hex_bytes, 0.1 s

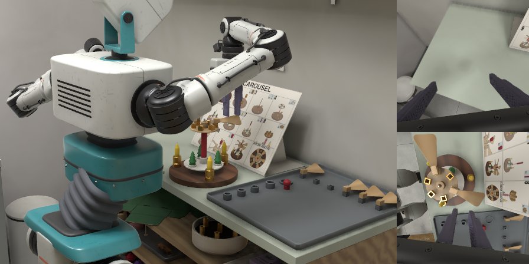R 112 395 1603, 2 100 -6, 93 0 36, 26. L -286 459 1931, 24 87 44, 88 0 -48, 128. Base. Camera 618, 1 28 96, 100 -2 0

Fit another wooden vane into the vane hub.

74B8D086080F8078D7CB3800800800800800800000800800800
